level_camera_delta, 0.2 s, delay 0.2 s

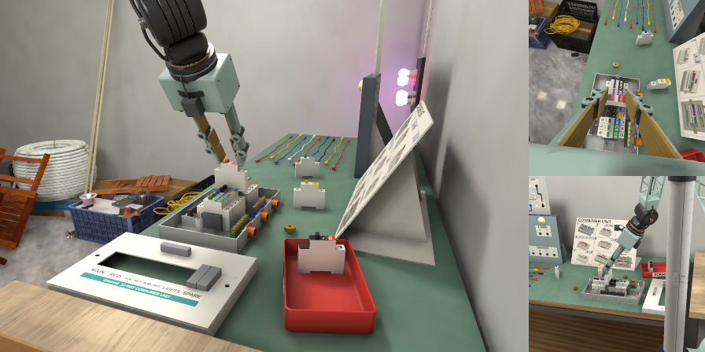R -81 196 762, 19 82 54, 94 0 -33, 44. Base. Camera 1202, 0 31 95, 100 0 0

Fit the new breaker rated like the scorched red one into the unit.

R500533500500500500490 B500500500
